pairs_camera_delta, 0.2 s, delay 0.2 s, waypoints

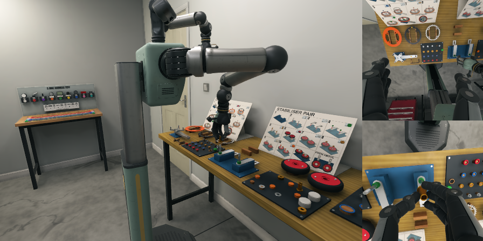R 220 93 1080, -1 95 31, -50 -28 82, 10, tips 0 -13 144, 23 7 145, 0 14 147, -23 9 145. L 165 -366 1303, 3 97 24, 36 22 -91, 126, tips 0 76 145, 23 -74 147, 0 -74 147, -23 -74 147. Base. Camera 495, -3 -97 -24

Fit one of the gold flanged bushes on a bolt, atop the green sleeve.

R: position x=+0 y=+15 z=+4 rotation rx=+0.5 ry=-0.1 rz=+0.2 grip=-10 thumb thumb_x=+0 thumb_y=+6 thumb_z=-3 index index_x=+0 index_y=+1 index_z=+0 middle middle_x=+0 middle_y=-11 middle_z=-4 ring ring_x=+0 ring_y=-1 ring_z=+0 | L: position x=-1 y=+0 z=+1 rotation rx=+0.0 ry=+0.0 rz=-0.1 | base forward=+0 left=+1 turn_left=+0.0
